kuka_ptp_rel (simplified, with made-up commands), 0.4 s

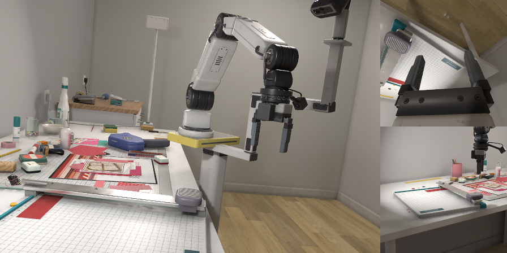R joints -61 37 76 0 67 61, 375 473 1097, 0 0 -100, 0 100 0, 64. Camera 1025 853 1209, -71 -69 -13, -70 70 11

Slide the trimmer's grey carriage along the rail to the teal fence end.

PTP_REL {A1 2.34, A2 -3.02, A3 8.04, A4 -0.03, A5 -5.01, A6 11.50}
GRIP(0.0)
